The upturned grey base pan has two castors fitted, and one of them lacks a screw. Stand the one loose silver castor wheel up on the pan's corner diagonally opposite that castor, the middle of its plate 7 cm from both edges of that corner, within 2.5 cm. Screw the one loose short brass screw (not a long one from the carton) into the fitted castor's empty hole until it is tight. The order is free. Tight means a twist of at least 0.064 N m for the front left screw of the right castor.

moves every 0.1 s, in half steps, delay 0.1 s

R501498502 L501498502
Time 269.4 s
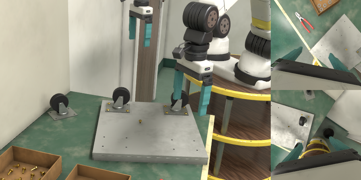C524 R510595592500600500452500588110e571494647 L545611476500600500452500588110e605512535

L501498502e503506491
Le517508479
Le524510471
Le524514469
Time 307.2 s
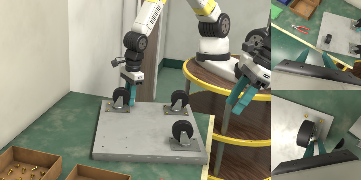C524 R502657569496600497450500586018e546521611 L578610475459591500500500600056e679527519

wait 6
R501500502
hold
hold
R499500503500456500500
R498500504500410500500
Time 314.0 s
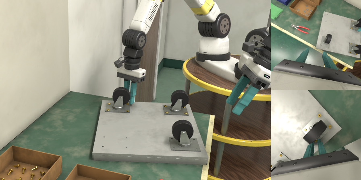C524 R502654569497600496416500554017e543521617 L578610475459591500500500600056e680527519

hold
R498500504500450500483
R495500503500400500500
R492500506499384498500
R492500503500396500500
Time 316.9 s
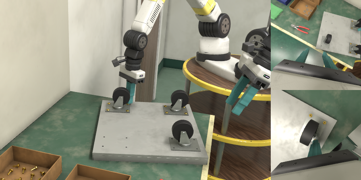C524 R503655569496600497438500579000e546520613 L578611475459591500500500600056e679527519

R494496509499390498500
R495498506499384498500e457516544
R492498503498384501500
R494500502498394501500
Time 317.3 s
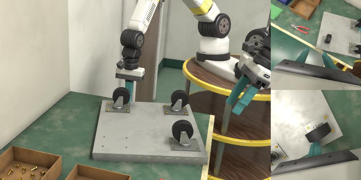C524 R501655570500600495400500509000e537523623 L578610475459591500500500600056e680527519

R497514502500456500500
R504526502500528500500
R507526500500578500500
R510528500499608498500
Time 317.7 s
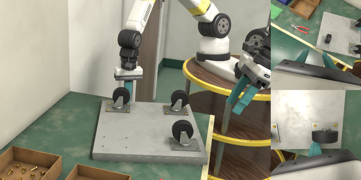C524 R501655570500600494400499494000e537523622 L578610475459591500500500600056e679527519

R509528499499620498500
R509524496502618499500
R508510497502596499500
R503498498500562500500
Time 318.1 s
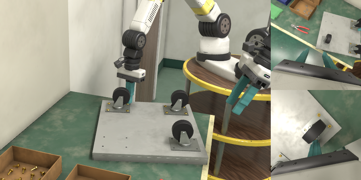C524 R502655569496600496428500569000e546521613 L578610475459591500500500600056e679527519

R501496502498490501500
R499496506498422501500
R494496509500392500500
R492498506500384500500
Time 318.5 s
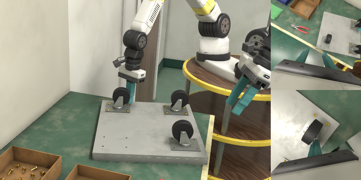C524 R502655569497600495414500551000e542521618 L578610475459591500500500600056e679527519

R492498503500382500500
R494500502500394500500
R498514501500458500500
R502526503499528498500
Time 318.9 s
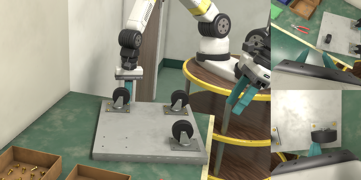C524 R500655569501600495403500475000e535525625 L578610475459591500500500600056e680527519

R507526503499578498500
R510528500500608500500
R510528500500620500500
R511524498500618500500
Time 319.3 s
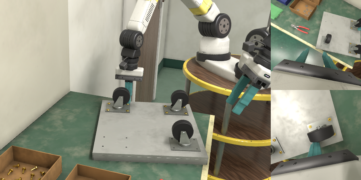C524 R502655569498600494406500535000e542521618 L578610475459591500500500600056e679527519

R506512498501596497500
R504498499501562497500
R502496503500492500500
R499496506498422501500
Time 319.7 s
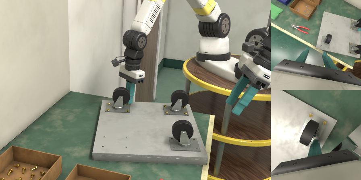C524 R502655569496600497438500579000e546520613 L578611475459591500500500600056e679527519

R494496509498390501500
R492498506500384500500
R492498503500382500500
R494500502500394500500
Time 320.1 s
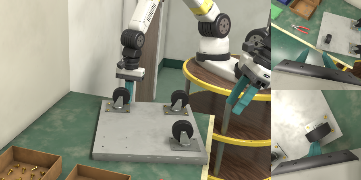C524 R501655569500600495400500509000e537523623 L578610475459591500500500600056e679527519

R497512502500458500500
R504526502500528500500
R508526502500578500500
R510528500500608500500
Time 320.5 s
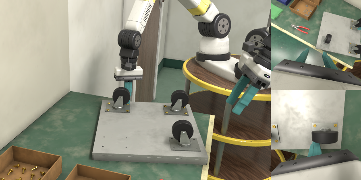C524 R501655570500600495400500493000e537523622 L578610475459591500500500600056e679527519

R510528500499620498500
R511524498499618498500
R508512497500596500500
R506498498500562500517
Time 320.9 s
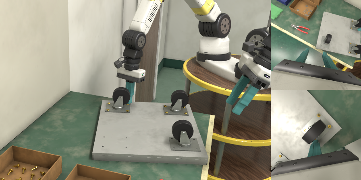C524 R502655569496600496428500569000e546521613 L578610475459591500500500600056e679527519

R501496502499492498500
R499494506499430498500
R497494507500440500500
R499496503500478500500
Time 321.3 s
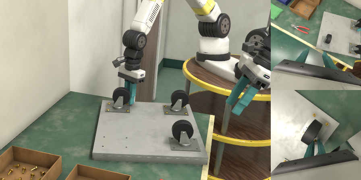C524 R502655569497600495418500557017e543521616 L578610475459591500500500600056e679526519

R501498502500496500500
hold
hold
hold
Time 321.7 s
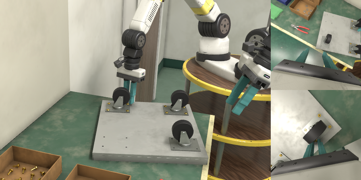C524 R502654569497600496415500553017e543521616 L578610475459591500500500600056e679527519

R498500504500452500483
R495500506500402500500
R492500506498384501500
R492502503498394501500
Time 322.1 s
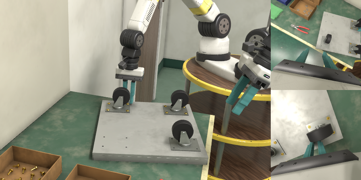C524 R501655570500600495400500498016e537523623 L578610475459591500500500600056e679527519

R497514502500456500500
R504526502500528500500
R508526502500580500500
R510526500499608498500
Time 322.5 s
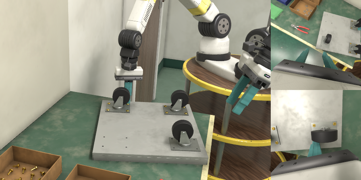C524 R501655570499600494400499503000e537523622 L578610475459591500500500600056e679527519

R510526500499618498500
R508524497502618499500
R506510498502598499500
R503498498500562500500e529498465
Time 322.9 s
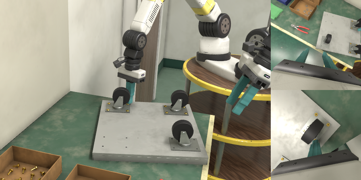C524 R502655569496600497433500574000e546521613 L578610475459591500500500600056e679527519

R501496502500490500500e502500499
R499496506498422501500e471504532
R494496509498390501500e458510548
R492496506500384500500
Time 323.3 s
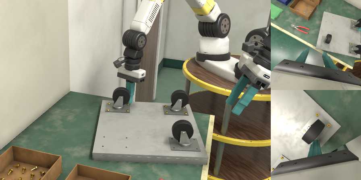C524 R502655570497600495409500541000e542521617 L578610475459591500500500600056e679526519

R492498503500384500500
R494502502500396500500
R497514502500456500500
R504524502500526500500
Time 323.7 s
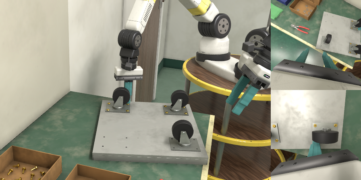C524 R500655570501600495403500477000e535524624 L578610475459591500500500600056e679527519

R507526503500578500500
R508528502499608498500
R510526500499620498500
R509524499500618500500
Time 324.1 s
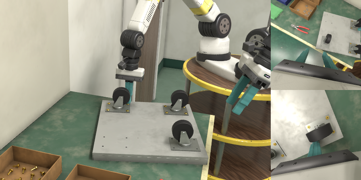C524 R502655570497600494411500545000e542521617 L578610475459591500500500600056e679527519

R506510498502598499500
R504498499500564500500
R499496503500490500500
R497496507500422500500
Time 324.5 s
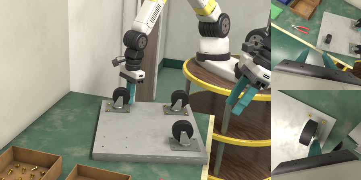C524 R503655569496600497438500579000e548520611 L578611475459591500500500600056e679527519

R494496509500390500500
R493496505500384500500
R492498503500384500500
R494502502497396499500
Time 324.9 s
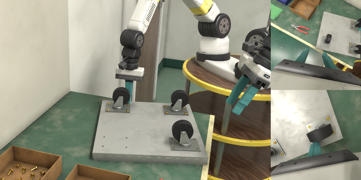C524 R501655570500600495400500498000e538523622 L578610475459591500500500600056e679527519

R497514502497456499500
R502524503500526500500
R507526503500578500500
R510528500500608500500
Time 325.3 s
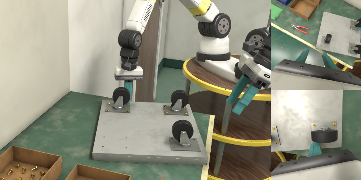C524 R501655570499600494400500503000e537523622 L578610475459591500500500600056e679527519

R510526500502620499500
R509524499501618497500
R506512498499598498500
R504498499500564500500
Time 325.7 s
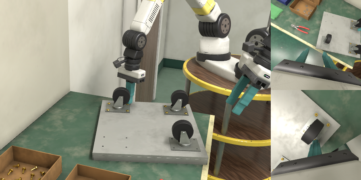C524 R502655569496600496428500569000e544521614 L578610475459591500500500600056e679527519

R502496503500490500500
R499496506500422500500
R494496509500390500500
R492496506500384500500
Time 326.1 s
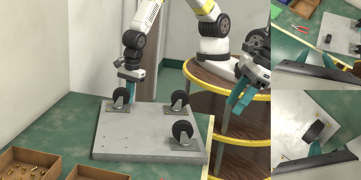C524 R502655569497600496414500551000e544521615 L578610475459591500500500600056e679526519

R492498503500382500500
R494502502498394501500
R497514502498458501500
R504524502500528500500
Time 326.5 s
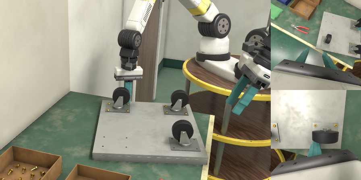C524 R500655570501600495403500475000e535524624 L578610475459591500500500600056e679527519

R507526503500578500500e521502454
R510528500499608498500e532498441
R510528500499620498500
R509524499502618499500
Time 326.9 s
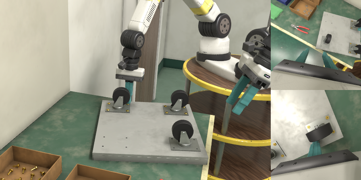C524 R502655570497600494411500545000e543521616 L578610475459591500500500600056e679527519

R506510498502598499500
R504498499500562500500
R501496502500490500500
R496496505500422500500
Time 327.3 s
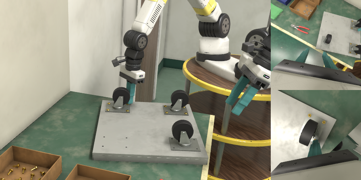C524 R503655569496600497433500574000e547520611 L578611475459591500500500600056e679527519

R493496507500390500500
R495496506500384500500
R493498505500384500500
R492502503499396498500
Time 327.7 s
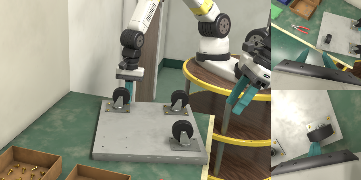C524 R501655570500600495400500498000e538523621 L578610475459591500500500600056e679527519

R497514502499456498500
R504526502498526501500
R508526502498580501500
R510526500502608499500
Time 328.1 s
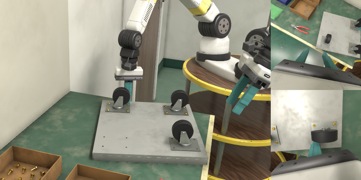C524 R501655570500600494400499493000e536524623 L578610475459591500500500600056e679527519

R510526500501618497500
R509524499500618500500
R506512498500598500500
R503498498500564500517
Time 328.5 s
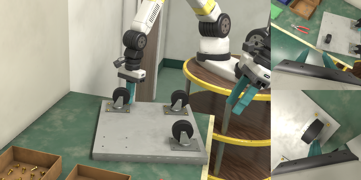C524 R502655569495600496433500574000e547520611 L578610475459591500500500600056e679527519

R499496503499490498500
R499494506500430500500
R497494507500440500500
hold
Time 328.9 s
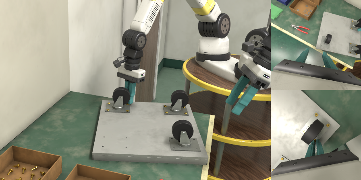C524 R502655569497600496416500555017e544520615 L578610475459591500500500600056e679526519

R501498502500496500500
hold
hold
hold
R498500504500452500483
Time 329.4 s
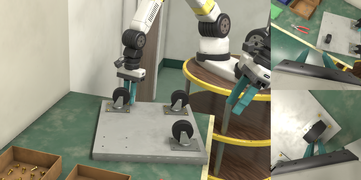C524 R502655569497600496415500553017e544520615 L578610475459591500500500600056e679526519

R496500505500402500500
R492500506500384500500
R491502501498396501500
R496514501498458501500
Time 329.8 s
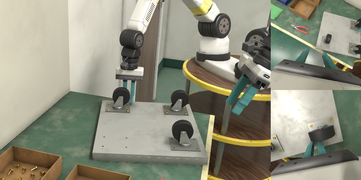C524 R501655570500600495401500488017e536524624 L578610475459591500500500600056e679527519

R504526502500526500500
R508520502500578500500
R511518502499608498500
R509518499499618498500
